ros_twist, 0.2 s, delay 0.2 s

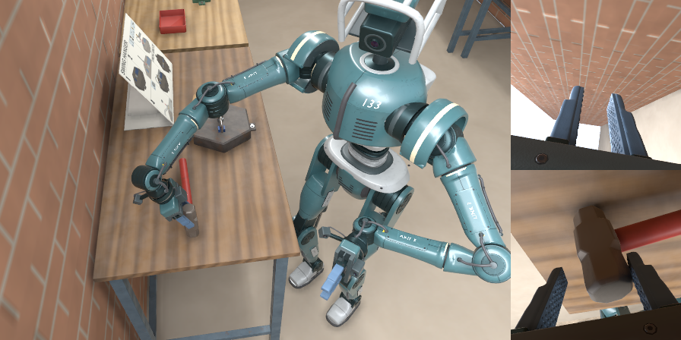R 553 -196 100, -36 19 -91, -48 -88 0, 62. L 460 263 188, 97 23 0, -1 5 -100, 26. Base. Camera 892 501 1138, -44 -50 -75, -75 66 0

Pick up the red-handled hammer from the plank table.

right_twist: {linear: {x: -0.006, y: -0.016, z: 0.050}, angular: {x: 0.28, y: -0.52, z: 1.07}}
right_gripper: {position: 0.062}
left_twist: {linear: {x: 0.000, y: 0.000, z: 0.000}, angular: {x: 0.00, y: 0.00, z: 0.00}}
left_gripper: {position: 0.026}
cmd_vel: {linear: {x: 0.000, y: 0.000}, angular: {z: 0.00}}
